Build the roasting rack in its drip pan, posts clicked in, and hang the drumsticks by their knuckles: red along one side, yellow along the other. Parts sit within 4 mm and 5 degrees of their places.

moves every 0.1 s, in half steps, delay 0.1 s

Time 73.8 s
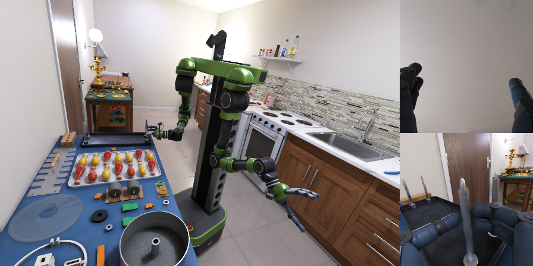C522 R419633558409500542542500591013t500484630i512515631m488515631e484617634 L614614376548492412504600493126t500575645i512426647m488426647e550639493

Rt500501500i500495500m500495500
Rt500502498i500498498m500498498
Rt500507495i500495496m500495497
Rt500512492i500493495m500493495
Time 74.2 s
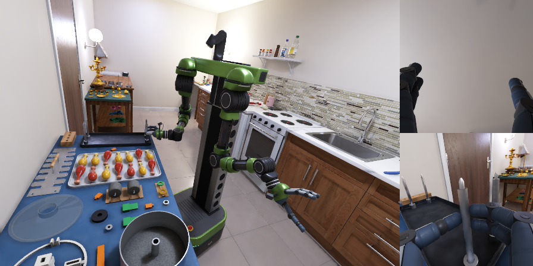C522 R419633558409500542542500591009t500486630i512511631m488512631e484617634 L614614376548492412504600493126t500575645i512426647m488426647e550639493

Rt500512492i500492495m500492495
Ri500491495m500491495
Rt500510494
Rt500510495
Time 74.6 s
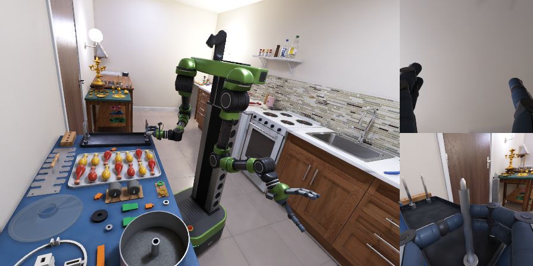C522 R419633558409500542542500591006t500489627i512512630m488512630e484617634 L614614376548492412504600493126t500575645i512426647m488426647e550639493

hold
hold
R498510500t500516489i500485491m500486491
R498520502500500498500t500523480i500478485m500479485
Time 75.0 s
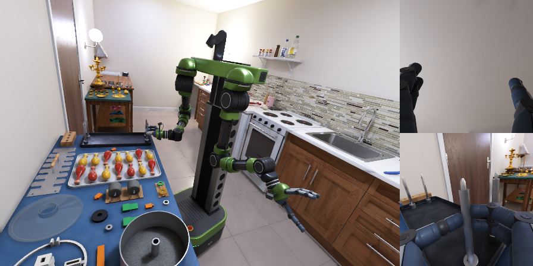C522 R419633558409500542542500591006t500489628i512512630m488512630e484617634 L614614376548492412504600493126t500575645i512426647m488426647e550639493

R496530502t500524480m500478485
R496536502t500523481i500478485m500478485
R496536502500500496500t500523480
hold
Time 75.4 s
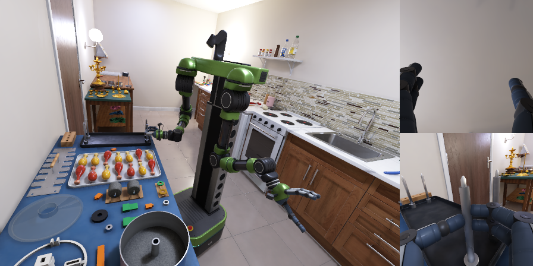C522 R419635558409500542542500591004t500490626i512512630m488512630e486617634 L615614375548492412503600493126t500575645i512426647m488426647e550639493

hold
R496520504t500520485
hold
hold
R496506504
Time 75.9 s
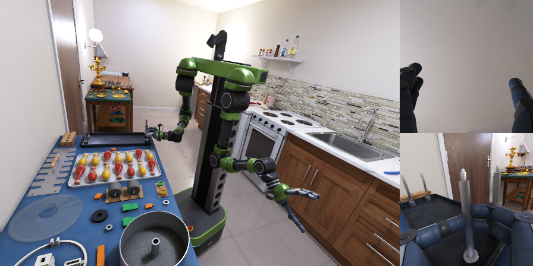C522 R419636557409501542542499591002t500493624i512512631m488512631e485617634 L615614375548492412503600493126t500575645i512426647m488426647e550639493

R496496504
R496494504
R496494504
hold
